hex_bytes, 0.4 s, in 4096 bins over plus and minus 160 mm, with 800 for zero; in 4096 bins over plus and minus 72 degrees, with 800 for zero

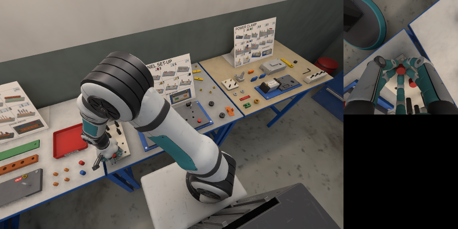R -306 786 276, 0 100 -1, -41 1 91, 26, tips 0 -21 146, 20 -7 146, 12 17 147, -13 18 146, -20 -7 147. Base. Head -23 55. Camera 825, 0 82 57, 100 0 0

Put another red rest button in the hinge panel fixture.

802805808800800800F908008298027B381E8037D97C67FC82C7C080383C8177FA800800800800800
